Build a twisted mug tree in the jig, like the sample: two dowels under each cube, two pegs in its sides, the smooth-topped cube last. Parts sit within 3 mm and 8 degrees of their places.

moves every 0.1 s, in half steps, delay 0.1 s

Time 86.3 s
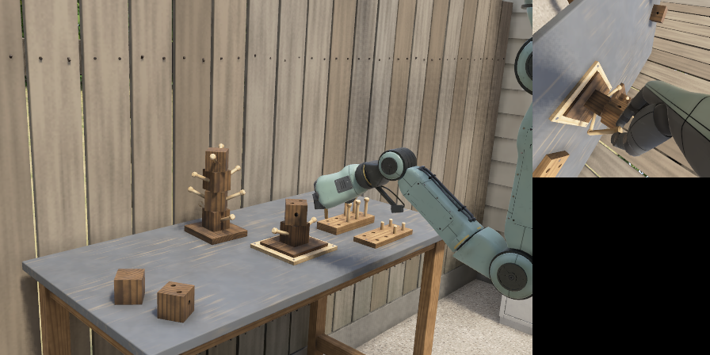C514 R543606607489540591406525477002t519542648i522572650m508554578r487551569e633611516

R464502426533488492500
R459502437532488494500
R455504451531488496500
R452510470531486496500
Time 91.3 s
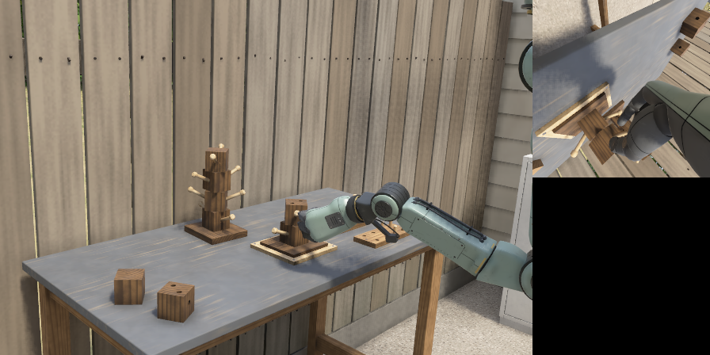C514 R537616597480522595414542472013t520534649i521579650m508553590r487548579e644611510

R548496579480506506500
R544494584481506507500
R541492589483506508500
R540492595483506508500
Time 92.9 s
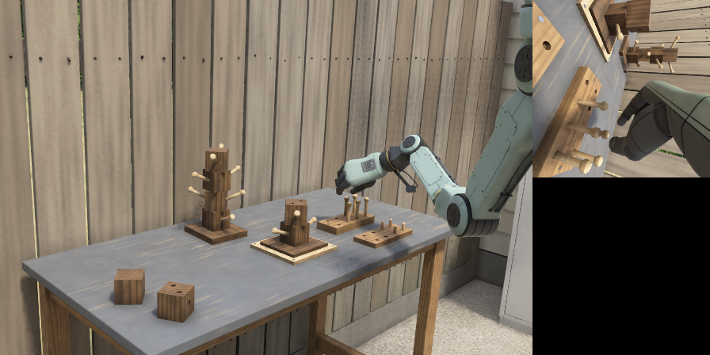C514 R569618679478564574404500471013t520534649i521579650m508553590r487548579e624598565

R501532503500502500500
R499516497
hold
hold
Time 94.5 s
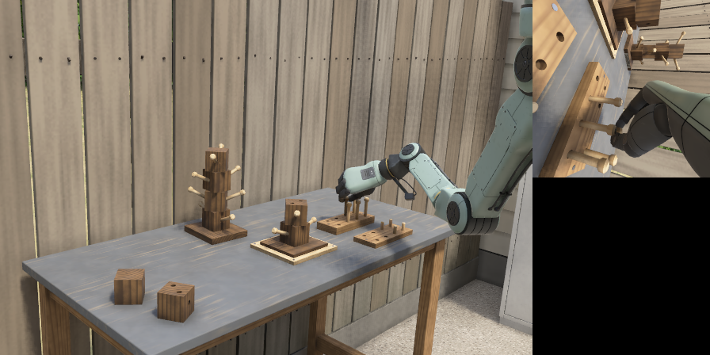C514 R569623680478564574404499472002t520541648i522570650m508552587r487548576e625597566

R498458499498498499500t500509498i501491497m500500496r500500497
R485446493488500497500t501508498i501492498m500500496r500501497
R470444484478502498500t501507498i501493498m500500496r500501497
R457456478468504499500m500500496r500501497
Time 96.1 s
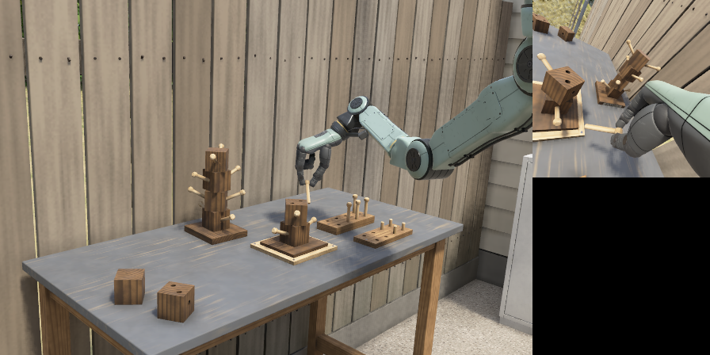C514 R534605659485599495402484489003t519540648i521571650m508554578r487550570e604571591

R456500454467504501500
R468508452477504500500
R483512459487502502500
R494510475494500501500
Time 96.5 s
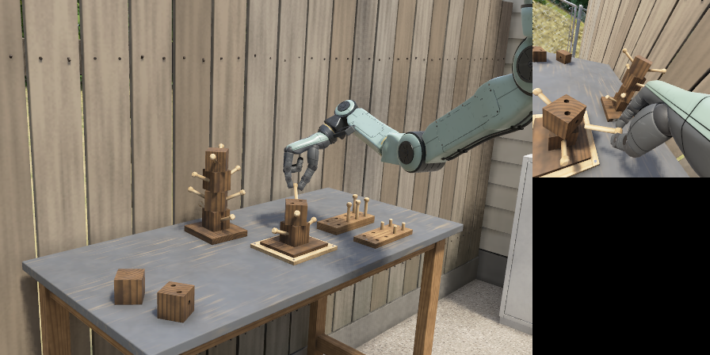C514 R525605648485596474402483495003t519540648i521571650m508554578r487550570e599567592

hold
hold
hold
hold
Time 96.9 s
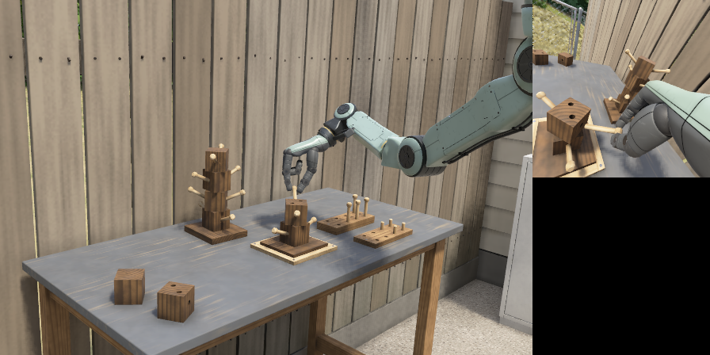C514 R525606646485595473402483495003t519540648i521571650m508554578r487550570e599569591

R504500498497504501500
R507504497496508502500
R506506494499508502500
R503504492
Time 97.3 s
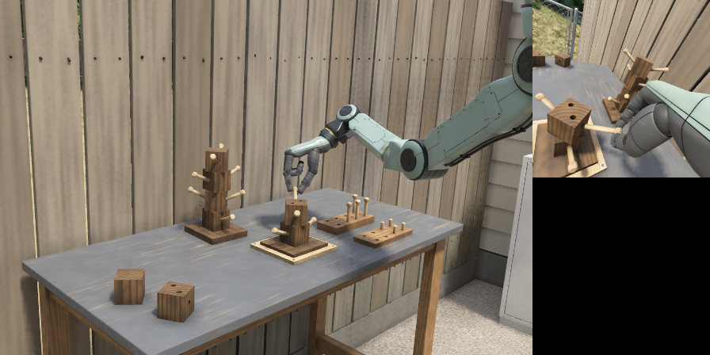C514 R526607646483594472402482499003t519540648i521571650m508554578r487550570e600571590

R499504490500500500500
R498504492
R500502493
R501502494
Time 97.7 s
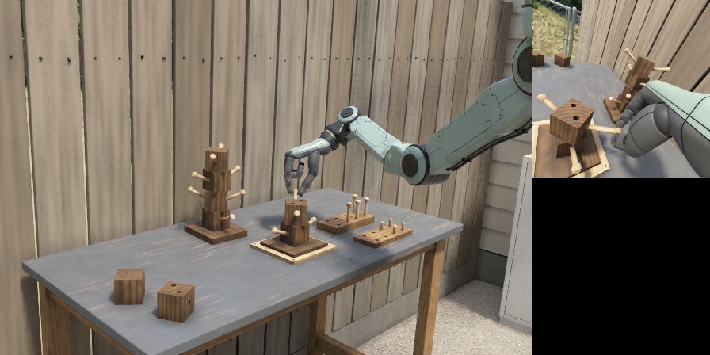C514 R526607644482595472402482500003t519540648i521571650m508554578r487550570e601574588

R500504493
R499504494t502506499
R498502496
hold
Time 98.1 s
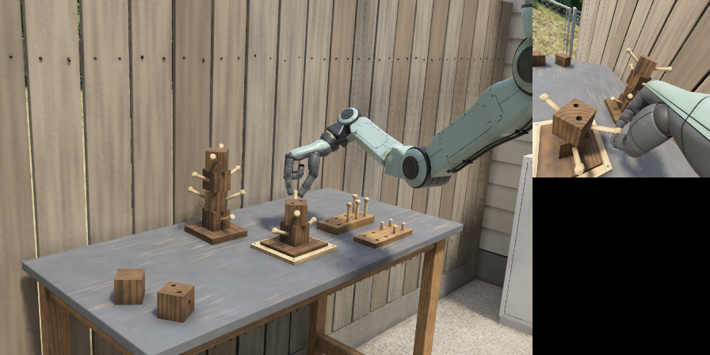C514 R526608642482594472402482500003t520540649i521570650m508554578r487550570e601575586

hold
hold
R501500498
R499502494500498500500
R498506492500496500500
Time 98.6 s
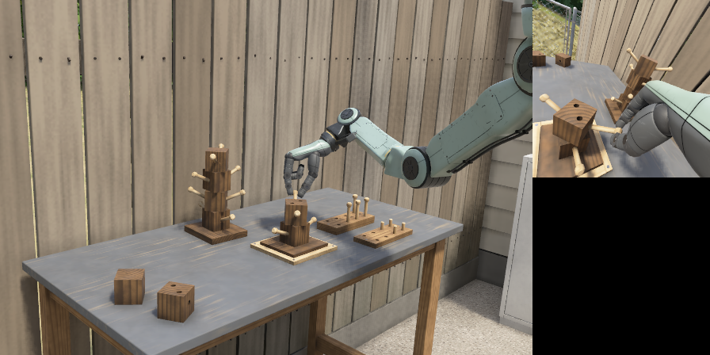C514 R526608642482594472402482500003t520540649i521570650m508554578r487550570e601575586

R498506492498498499500
R500506493497500501500
R500506493496500500500
R501506494
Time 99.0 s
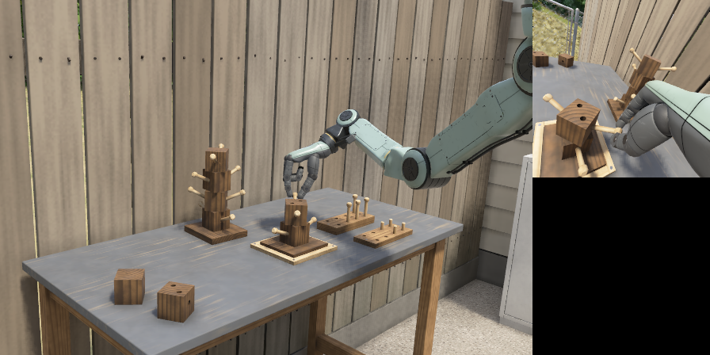C514 R525609640483594471402482498003t520540649i521570650m508554578r487550570e601576586

hold
hold
hold
Rt500503499i500497499
R500502500t499500500i500499500
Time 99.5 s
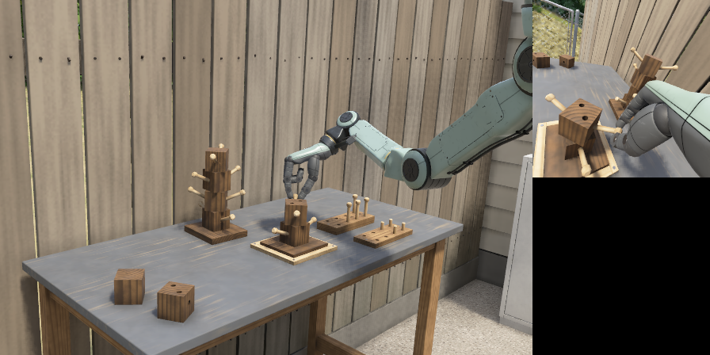C514 R526610640483594470402482498003t520540649i521570650m508554578r487550570e601576585

Rt500499500i500501500
R500502500
Rt501499500i500501500
Ri500501500
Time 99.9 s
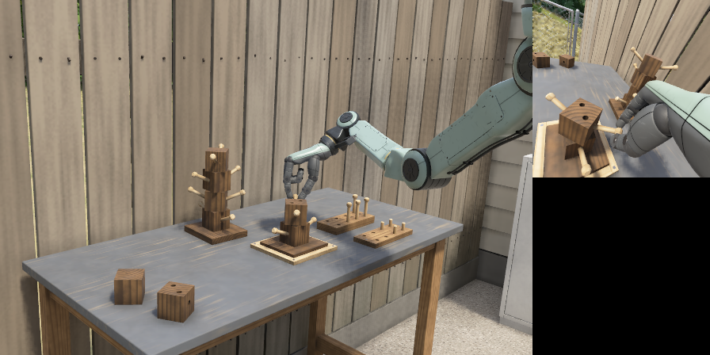C514 R526610640483594470402482498005t520538649i521572650m508554578r487550570e601576585

Rt500495500i499506500
Rt500494500i499507500m500500502r500499505
Rt499496500m500497505r500499506
Rt500499500m500498506r500499506
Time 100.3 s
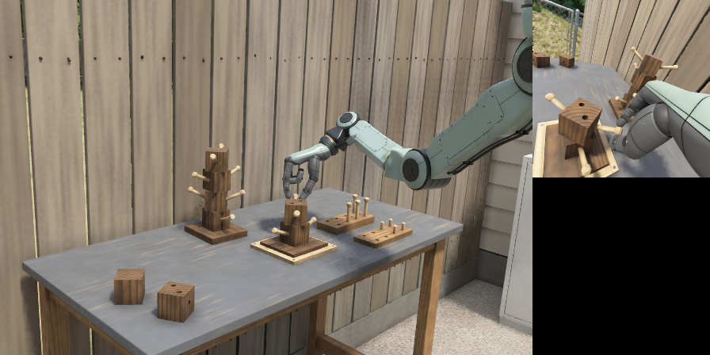C514 R526611640483594470402482498012t520534649i521577650m508554579r487550571e601576585

R499496502t500503500i500498500m500500509r500499506
R504482509t500507499i501494499m500501505r500499503
R514468518502502501500t499503500i500497500m500501504r500500502
R541470525511504497500t500501500r500500501
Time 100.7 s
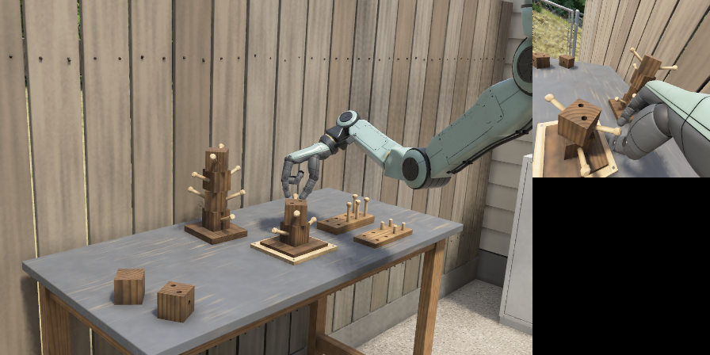C514 R526609640483594470402482498009t520536649i521576650m508552588r487548579e601575586

R569480529520504494500t500499500
R587500523526506492500
R594518516529506492500
R594530511531506491500
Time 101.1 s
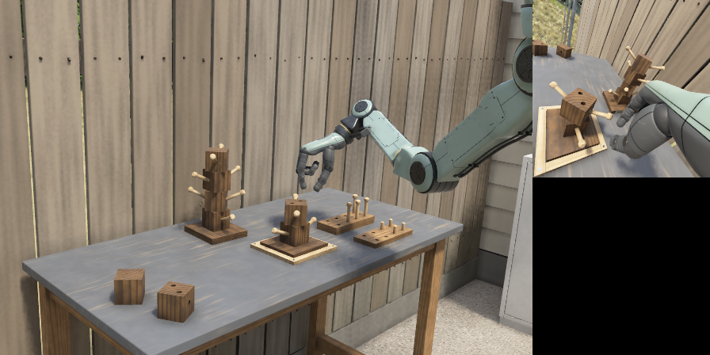C514 R537604646485597481401485500008t520537649i521576651m508552589r487548580e607580585

R593532513531508491500
R594532511529508492500
R594534511530506490500
R592536510530506490500
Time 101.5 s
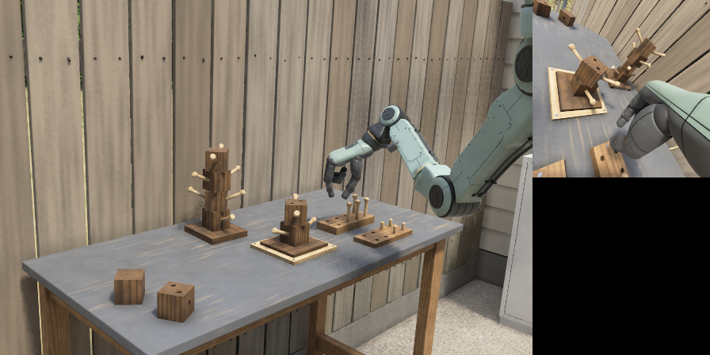C514 R561612651491599508400491503008t520537649i521576651m508552589r487548580e617591574

R592538510530506490500
R591542509528508489500
R587546512527508491500
R569552510523506493500
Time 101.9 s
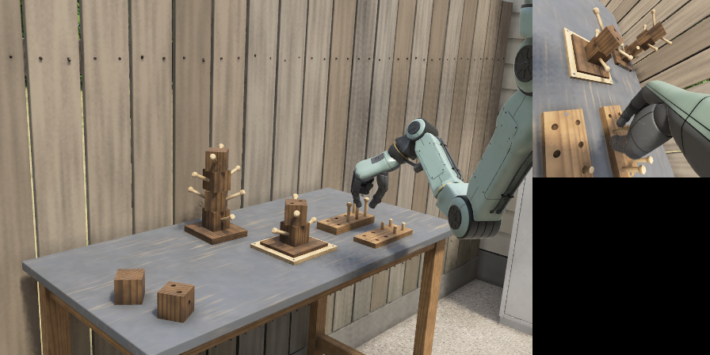C514 R579618653498596528400496506008t520537649i521576651m508552589r487548580e626600562

R548556506518504494500
R524550503
R506538501
R498522499
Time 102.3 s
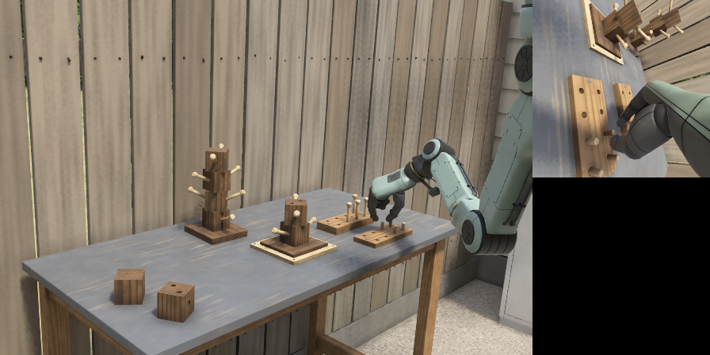C514 R593631656503591542400499510008t520537649i521576651m508552589r487548580e630604552

hold
hold
hold
Rt500501500i501497499
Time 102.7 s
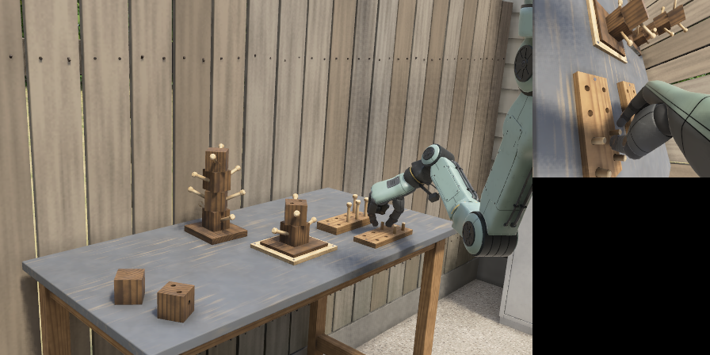C514 R593634656503591542400499510008t520537649i521576651m508552589r487548580e630605552

R499500502t500505500i501493500
Ri501494500
Rt500504500i500495500
Rt500504500i501494500
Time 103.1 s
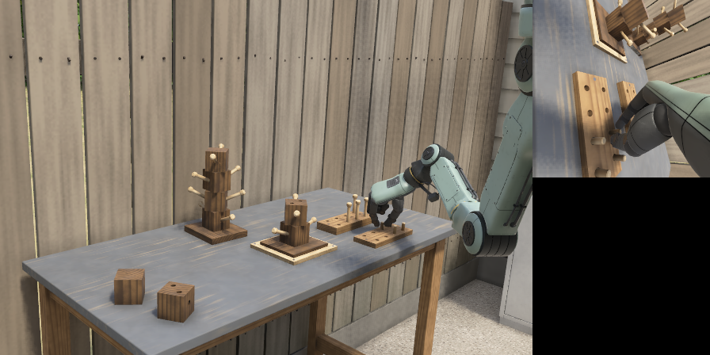C514 R593634656504591542400499510002t520540649i522570651m508552589r487548580e630605552

Rt500504500
Rt500502500i500497499
Rt501506498i501493497m500500498r500500498
Rt501511496i502489495m500499496r500500496
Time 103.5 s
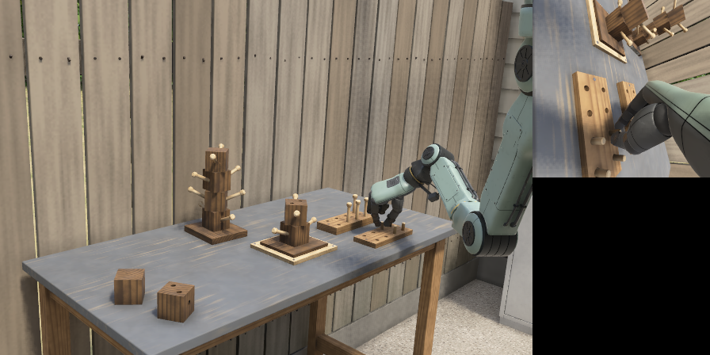C514 R593634656503591542400499510000t520542649i522567651m508552589r487548580e630605552

Rt501512495i502488495
R500496500t501512496i502488496m500500496r500500496
R498480499t501509497i501490497m500500496r500500497
R495462497t501508498i501491497m500500496r500500497
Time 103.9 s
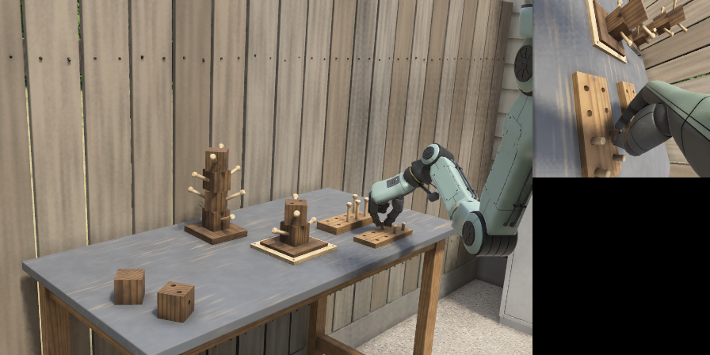C514 R593633656504591542400499510000t519543648i522567650m508552584r487549575e630605552

R475448484t501507499i501492498m500500496r500501497
R452442470i501493498m500500496r500501497
R435446460500500500500t501507498m500500496r500501497
R424454455501500503500m500501498r500501497
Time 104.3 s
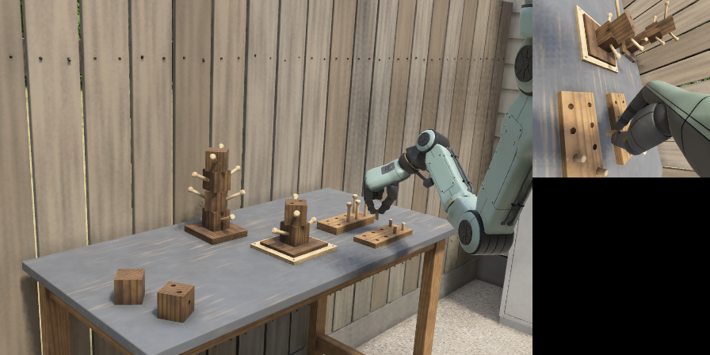C514 R586621651503591542400499510000t519543649i522567650m508552579r487549571e628604553

R421460456t501506498i501494498m500502499r500501498
R421460456498500503500
R420460455r500501500
R420460455501498503500
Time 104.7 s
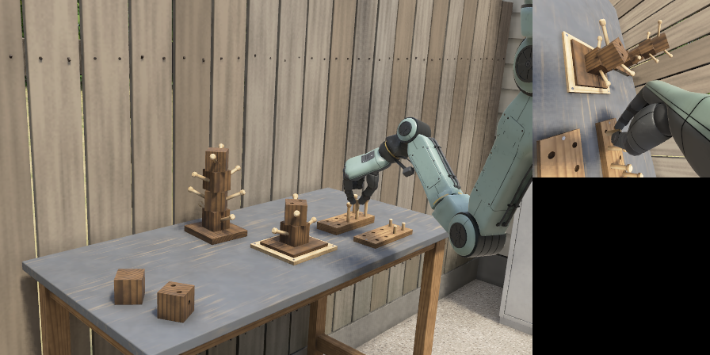C514 R568612641502591542401498510000t519543648i522567650m508554577r487551569e622605550

R418462454501498503500m500499501r500500501
R421464453498500503500
R421464453500500504500t502506499
R418464454
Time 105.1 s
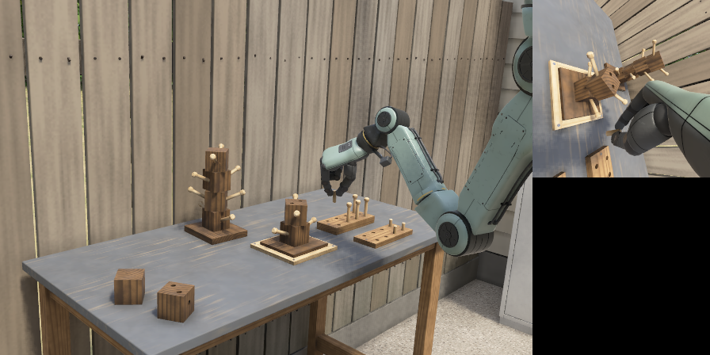C514 R550604631500591542401496510000t519543648i522567650m508553578r487551569e615604550

R418466454
R418470454498500503500
R417480456
R424496460
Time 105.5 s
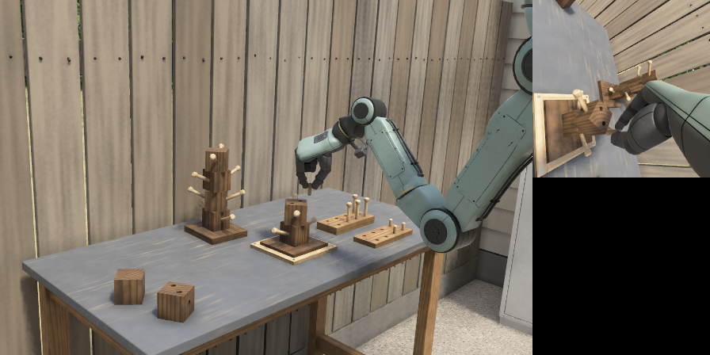C514 R531597621499591542401494510000t520542649i522567650m508553578r487551569e606601550

R449512473501498503500
R476524485
R494518494
R500506500
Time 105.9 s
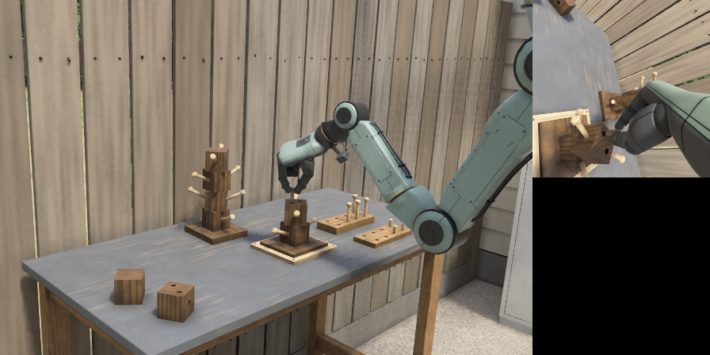C514 R522600616498591542401494510000t520542649i522567650m508553578r487551569e601601547

hold
hold
hold
R500502500500500496500
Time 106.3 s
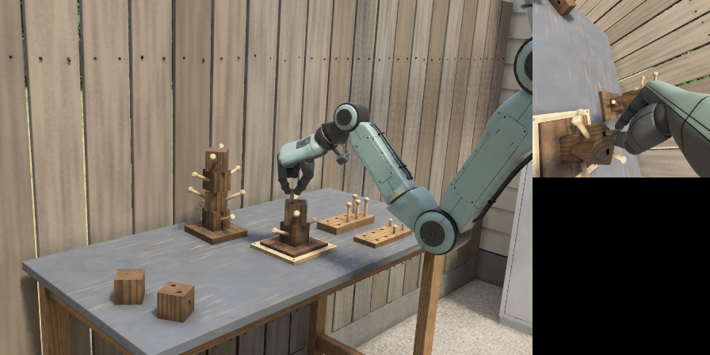C514 R521600616498591542401493510000t520542649i522567650m508553578r487551569e602601547

R497504501500500493500
R497506501
R499506502
R500506500
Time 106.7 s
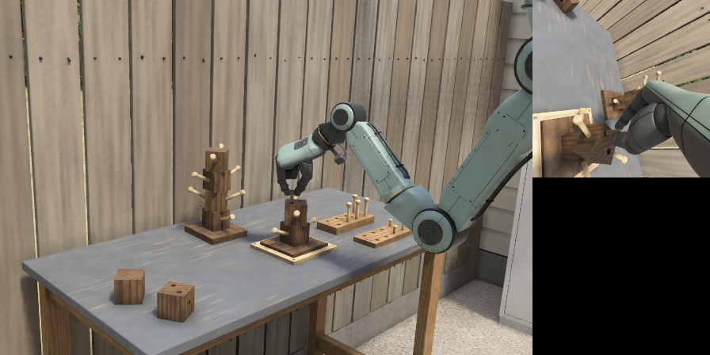C514 R521601616501591541401496510000t520542649i522567650m508553578r487551569e600601547

R500504500
R500506500
R500506500
R500506500
